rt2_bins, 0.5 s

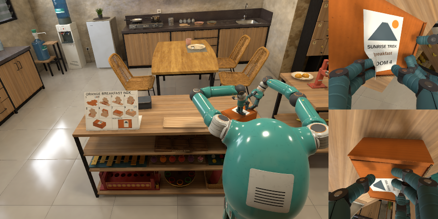R 632 36 904, -18 48 -86, -73 -65 -21, 29, tips 0 -23 146, 12 22 146, -12 22 147. L 549 64 906, 33 -26 -91, 72 -55 42, 28, tips 0 23 145, 12 -22 146, -12 -22 147. Base. Camera -889 245 1813, 80 25 -54, 26 -96 -6

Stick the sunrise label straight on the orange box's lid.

0 128 128 128 128 128 128 183 128 128 128 128 128 129 128 128 128 125 130 126 128 128 128 227 128 124 128 128 132 128 128 132 128 128 128 128
